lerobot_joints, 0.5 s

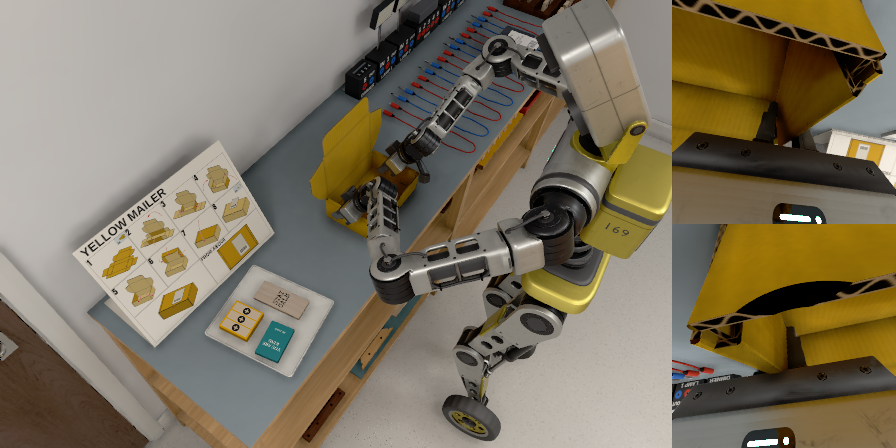R joints 87 15 -119 91 47 -61 101, 525 -53 21, 56 -3 -83, 6 100 0, 10. L joints 68 42 -92 100 36 -61 70, 540 166 39, 59 -3 -81, 6 100 0, 19. Torso joints 470. Base. Camera 70 925 1184, 32 -50 -80, -85 -53 0
{"right_j1.pos": 86.8, "right_j2.pos": 15.5, "right_j3.pos": -119.1, "right_j4.pos": 91.3, "right_j5.pos": 46.8, "right_j6.pos": -60.8, "right_j7.pos": 101.1, "right_grip.pos": 9, "left_j1.pos": 68.5, "left_j2.pos": 42.1, "left_j3.pos": -92.1, "left_j4.pos": 100.4, "left_j5.pos": 36.3, "left_j6.pos": -60.8, "left_j7.pos": 70.2, "left_grip.pos": 18, "t1.pos": 470.0, "forward.pos": 0.0, "left.pos": 0.0, "turn_left.pos": 0.0}

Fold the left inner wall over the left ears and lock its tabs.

{"right_j1.pos": 84.8, "right_j2.pos": 14.7, "right_j3.pos": -120.2, "right_j4.pos": 89.8, "right_j5.pos": 43.4, "right_j6.pos": -59.9, "right_j7.pos": 103.3, "right_grip.pos": 7, "left_j1.pos": 68.8, "left_j2.pos": 42.6, "left_j3.pos": -91.9, "left_j4.pos": 99.6, "left_j5.pos": 38.5, "left_j6.pos": -60.1, "left_j7.pos": 68.4, "left_grip.pos": 7, "t1.pos": 468.4, "forward.pos": 0.1, "left.pos": 0.0, "turn_left.pos": 0.0}
